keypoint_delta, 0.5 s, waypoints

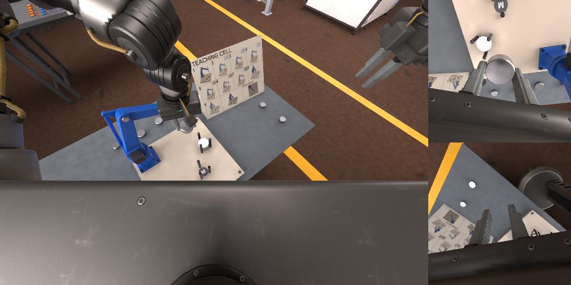R 390 256 308, 0 100 0, -4 0 -100, 28. L -96 409 264, -1 100 0, -97 -1 -26, 44. Base. Head 0 64. Camera 659, 0 90 43, 100 0 0

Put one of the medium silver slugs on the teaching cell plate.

R500500500 L545642404518500485481500516 B500500500 E500499
